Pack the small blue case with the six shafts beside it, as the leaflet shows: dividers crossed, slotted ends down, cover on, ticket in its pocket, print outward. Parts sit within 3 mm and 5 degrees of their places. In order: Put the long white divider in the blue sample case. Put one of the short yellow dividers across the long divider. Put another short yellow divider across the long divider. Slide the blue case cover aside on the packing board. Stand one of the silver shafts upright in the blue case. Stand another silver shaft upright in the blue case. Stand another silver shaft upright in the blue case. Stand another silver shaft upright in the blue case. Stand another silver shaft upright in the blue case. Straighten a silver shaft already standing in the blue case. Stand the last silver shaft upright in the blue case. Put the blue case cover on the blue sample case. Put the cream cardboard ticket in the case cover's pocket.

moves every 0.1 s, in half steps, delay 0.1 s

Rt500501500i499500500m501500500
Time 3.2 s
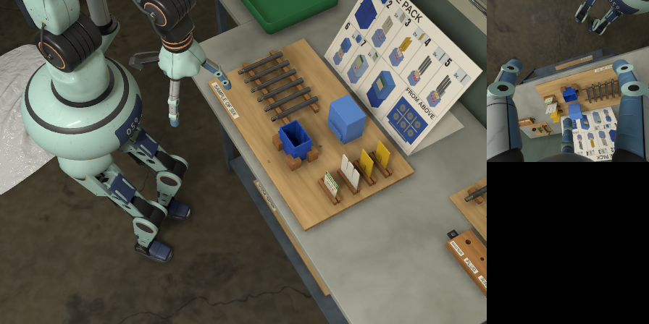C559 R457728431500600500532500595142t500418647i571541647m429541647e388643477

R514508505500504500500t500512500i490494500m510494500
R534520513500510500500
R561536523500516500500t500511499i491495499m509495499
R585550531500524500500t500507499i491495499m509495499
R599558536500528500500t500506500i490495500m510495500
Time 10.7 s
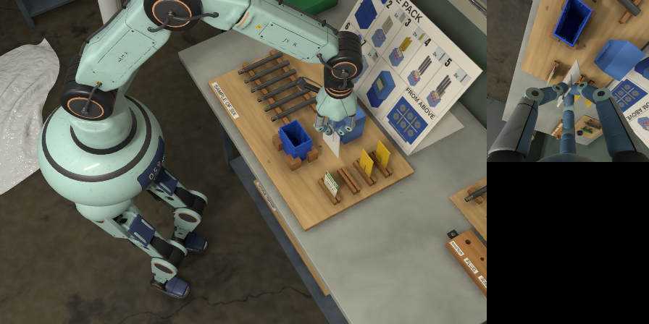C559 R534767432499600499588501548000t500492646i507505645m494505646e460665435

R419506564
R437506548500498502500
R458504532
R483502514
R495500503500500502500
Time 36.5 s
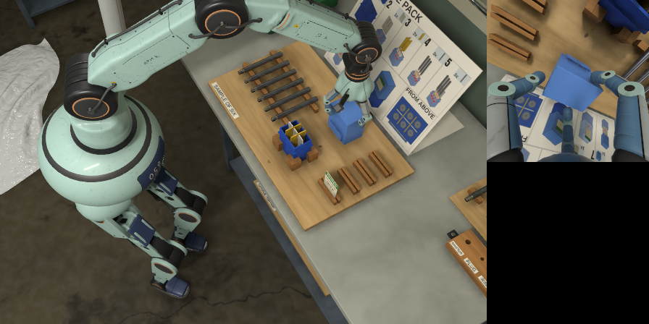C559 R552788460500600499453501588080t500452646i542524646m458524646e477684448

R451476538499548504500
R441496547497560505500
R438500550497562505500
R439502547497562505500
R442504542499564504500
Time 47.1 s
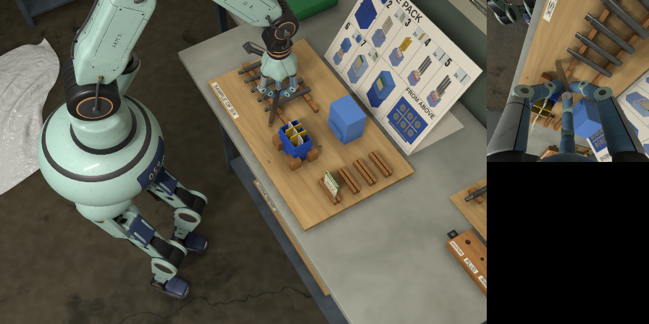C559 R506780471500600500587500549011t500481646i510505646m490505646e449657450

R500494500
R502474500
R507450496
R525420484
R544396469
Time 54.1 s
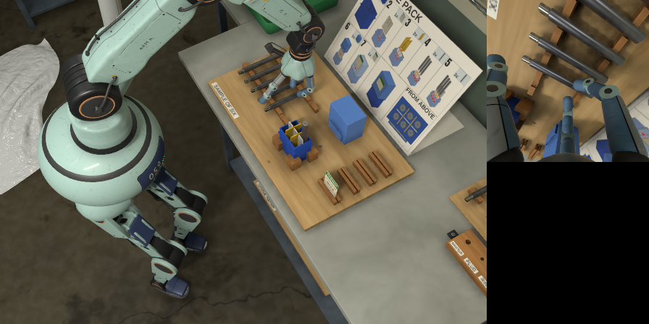C559 R517801488490599500587509548078t500399637i517509646m482510646e469677463

Rt500496497
hold
hold
R502520500t500500501
R502542500
R502544501
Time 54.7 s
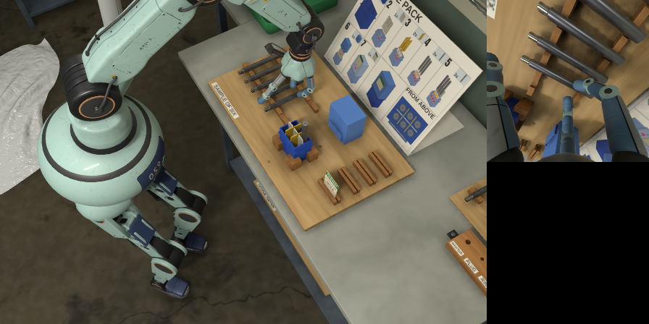C559 R517803488490600500587508549081t500394633i517509646m482510646e470678463

R500534500
R498520500
hold
Ri504501502
Ri506502503
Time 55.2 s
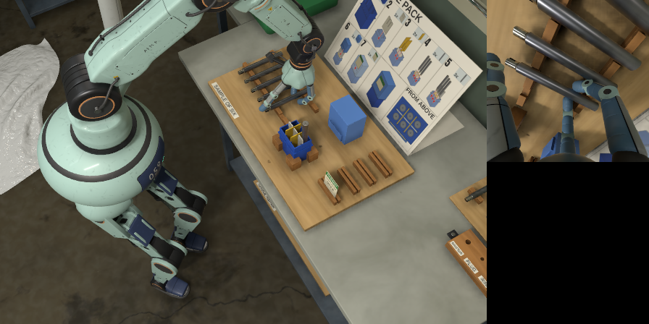C559 R517810488490600501587508548079t500395634i514509646m482510646e473682464

Ri504500502m506497501
Ri496495500
Ri496495501
Ri496494500m506496500
R500500500i496495500m506496499
Ri494496499m506497500
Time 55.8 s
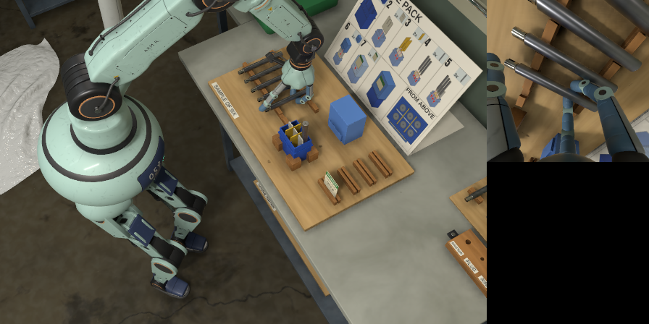C559 R517810488490600500587508548073t500395634i512505648m487507647e473682464

Ri491498498m506497499
Ri488500496m507497499
Ri487502495m509497497
Ri489505496m511497495
Ri494506497m510498495
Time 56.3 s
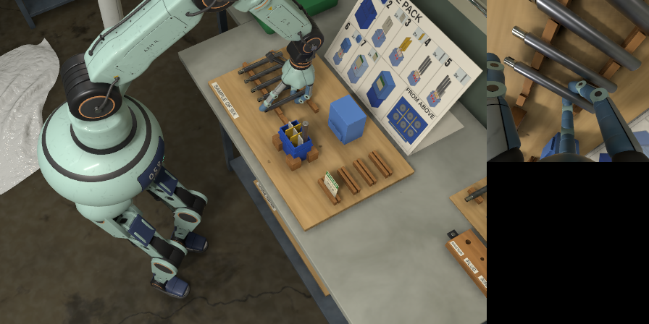C559 R517810488490600500587508549066t500395634i507504647m490505648e473682464

Ri500502498m506500496
Ri502498499m501500498
Rt500499500i502496500m499501500
R505490503490500511500m498501501
R510480506481498523500i501498500m498501501
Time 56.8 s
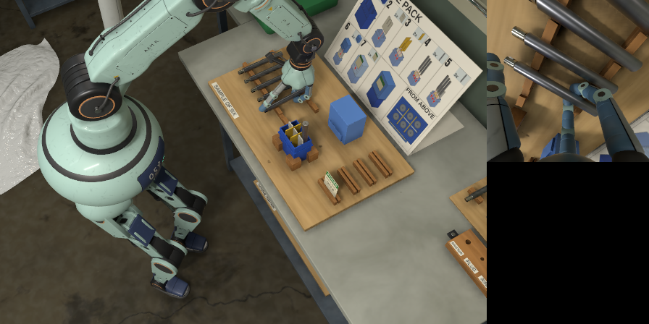C559 R517811488490600500587508549067t500395634i508507646m493504646e473682464

R512472507480498527500i500497500m498501501
R510464506481500525500m498500500
R505472503487500515500i499497499
Ri497498498m502498498
Ri496499497m504497497
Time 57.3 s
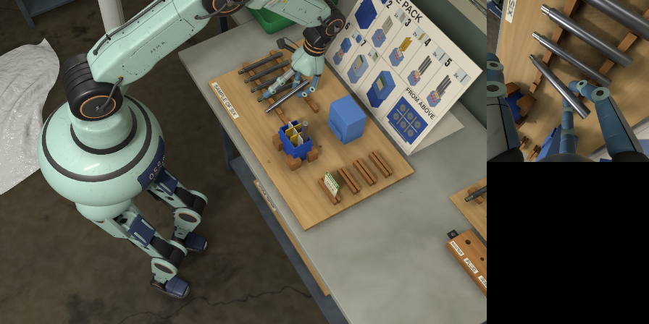C559 R519803489471594485583533546070t500395634i510504647m489506648e476690469

Ri495501497m507497497
Rt500516509i499502500m501501500
R500486500499500502500t500535513i501502501
R498470499497500505500
R495462497t500526504
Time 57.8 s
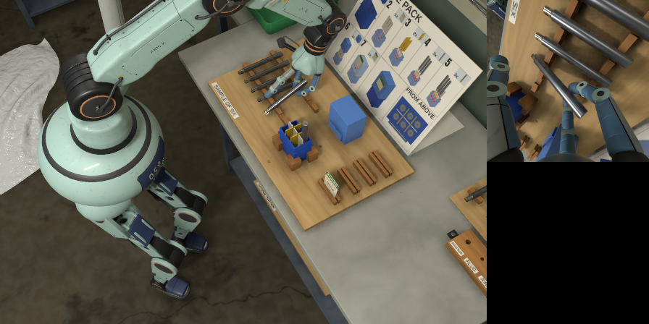C559 R519802489470594484582534546058t500410642i508505646m491506647e476690469

R493460496500500498500t500522501
R488460493503500493500t500520500
R483460490506500490500t500518500m501499499
R479460489507500488500t500513499
R476464487507500488500t500512500
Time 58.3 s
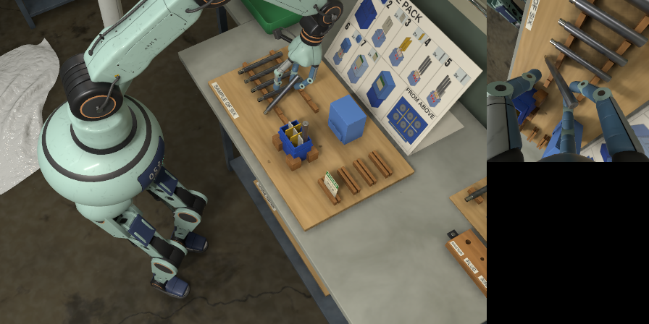C559 R516792488473595485583531546035t500448647i510506647m489507647e471681466

R474468486507500486500t500512500
R472470484509500486500t500512500
R471476482509500486500t500512500
R471480482509500486500t500512500
R472484484507500486500t500512500
